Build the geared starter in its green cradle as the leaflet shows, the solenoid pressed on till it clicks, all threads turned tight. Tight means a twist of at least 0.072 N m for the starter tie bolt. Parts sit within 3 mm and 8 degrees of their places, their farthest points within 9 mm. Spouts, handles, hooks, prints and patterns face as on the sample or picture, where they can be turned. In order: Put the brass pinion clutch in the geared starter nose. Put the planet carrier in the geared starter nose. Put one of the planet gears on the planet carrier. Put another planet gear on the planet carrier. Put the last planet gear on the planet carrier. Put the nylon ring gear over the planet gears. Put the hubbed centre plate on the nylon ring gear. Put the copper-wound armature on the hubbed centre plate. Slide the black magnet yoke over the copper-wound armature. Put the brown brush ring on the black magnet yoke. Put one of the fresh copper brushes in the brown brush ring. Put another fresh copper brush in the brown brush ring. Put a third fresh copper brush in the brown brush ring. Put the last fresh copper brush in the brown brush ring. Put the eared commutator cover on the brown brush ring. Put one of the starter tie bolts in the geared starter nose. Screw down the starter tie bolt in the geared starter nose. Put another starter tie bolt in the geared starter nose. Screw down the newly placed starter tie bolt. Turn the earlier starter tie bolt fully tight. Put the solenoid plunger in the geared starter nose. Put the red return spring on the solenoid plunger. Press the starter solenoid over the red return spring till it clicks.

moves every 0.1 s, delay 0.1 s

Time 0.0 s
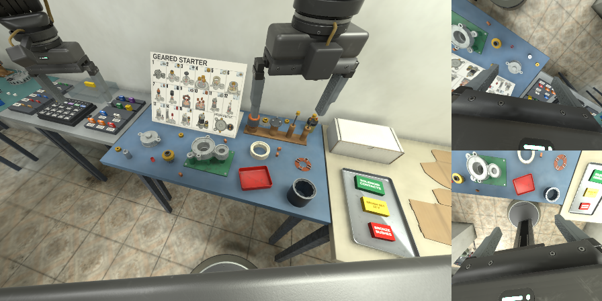C550 R528549314500600500600500507110e585465278 L408566348500600500400500493110e387490289

hold
L502499500500501500500
L505499500500502500500
L512506501500506500500
L519517502500510500460
L527530503500514500460
L532541503500516500460
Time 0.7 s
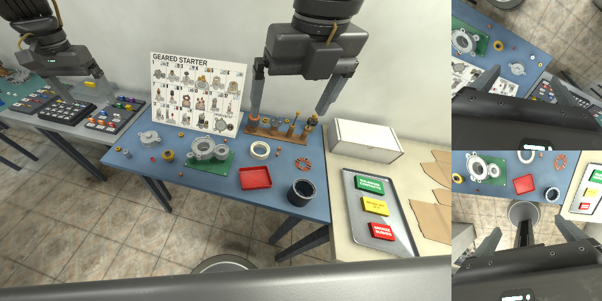C550 R528549314500600500600500507110e585465279 L413571349500600500400500503089e389492293

L534546503500517500460
L535548503500518500471e507528528
L535549503500518500500e510529528
L533549502500517499500e514527527
L532549502500516499500
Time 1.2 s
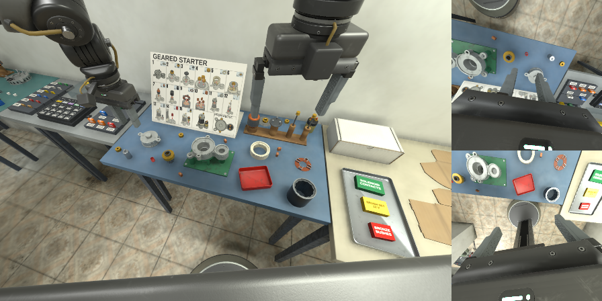C550 R528549314500600500600500507110e585465278 L430594351499600500406500533038e394505306

L531550502501515500500e516534527
L527549503501513500500e514538525
L521547502500511500500
L514539501500508499500
L506527500
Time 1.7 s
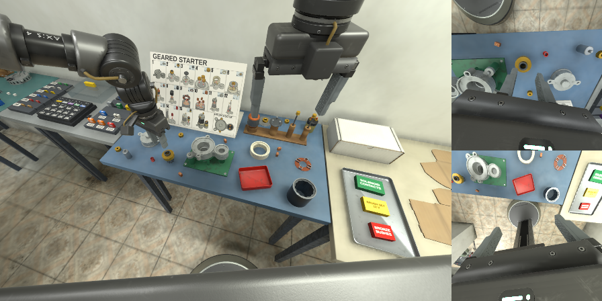C550 R528549314500600500600500507110e585465278 L443618352499600499416500554038e402521318

L502514500
L500505500
hold
hold
L499503500
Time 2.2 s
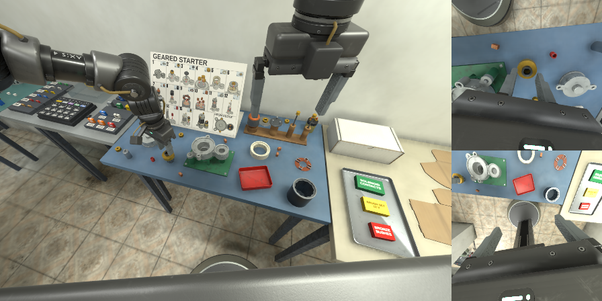C550 R528549314500600500600500507110e585465278 L444624352500600500417500555038e402524319

L499507499
L499508499
L500506500
L500504500
hold
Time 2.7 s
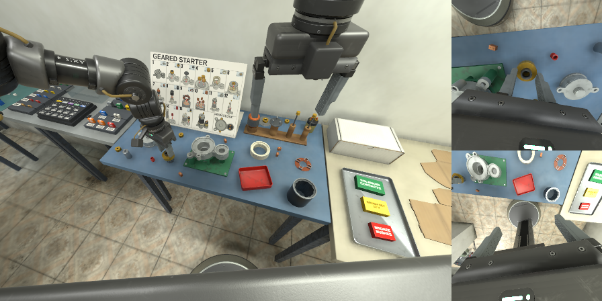C550 R528549314500600500600500507110e585465278 L444627352500600500417500555038e402526320

L500501500
L500501500500500500480
hold
hold
hold
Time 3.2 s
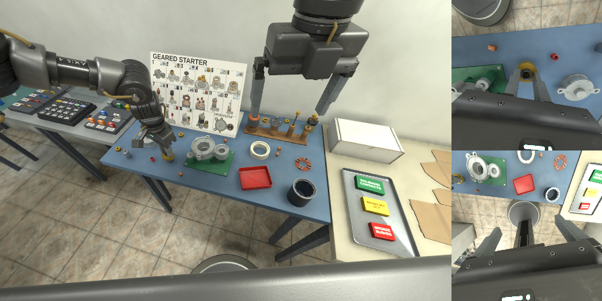C550 R528549314500600500600500507110e585465278 L444627352500600500417500555023e402526320

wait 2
L500498500500500500493
L501493500500500500504
L502484500
L507471500
L515459501e512471495
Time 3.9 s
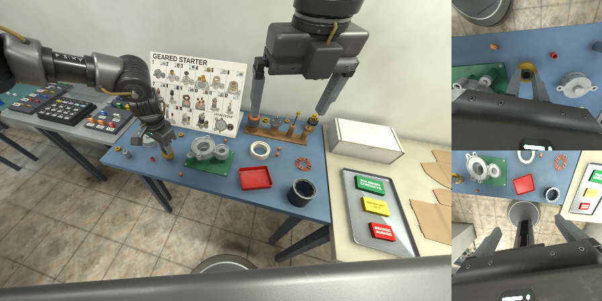C550 R528549314500600500600500507110e585465278 L445622352500600500417500555023e402523318

L529455502
L540458503
L549467504
L553473505
L553483505e547492505
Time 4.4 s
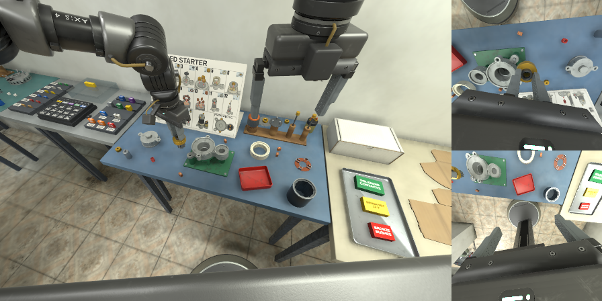C550 R528549314500600500600500507110e585465278 L465604354500600500417500555023e418512319

L547494504e544498505
L532510502e531507506
L517522501
L505525501
L501520501
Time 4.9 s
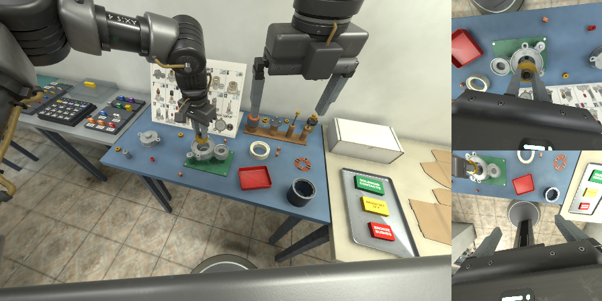C550 R528549314500600500600500507110e585465278 L479609355500600500417500555023e431515322

L499510500
hold
hold
hold
L500499500
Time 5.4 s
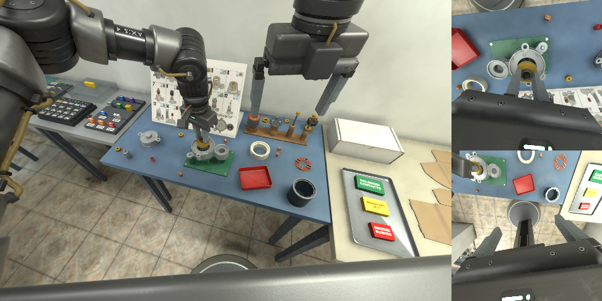C550 R528549314500600500600500507110e585465278 L479611355500600500417500555023e431517323

L500501500
L500503499501500501500
L500506499
L500508499
L500510500
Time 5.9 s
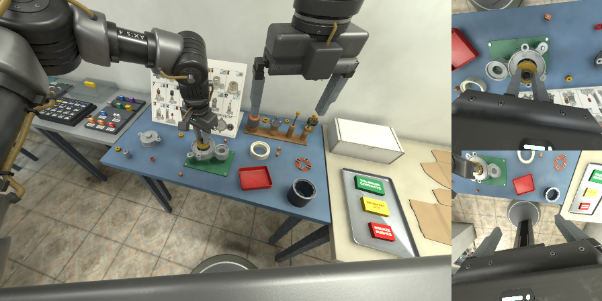C550 R528549314500600500600500507110e585465278 L479614355499600501417499555023e432519324

L499510500
L499510500
L500510500
L500509499
L500506500
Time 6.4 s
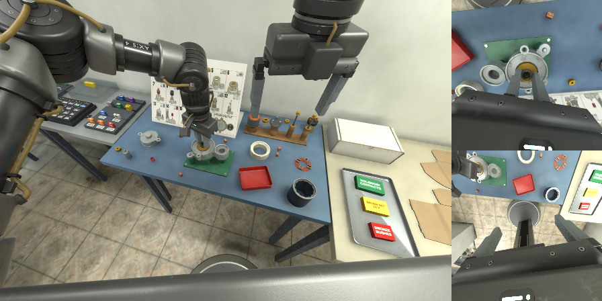C550 R528549314500600500600500507110e585465278 L479619355499600501417499555023e432523325

L500504500
L500502500
L500501499
hold
hold
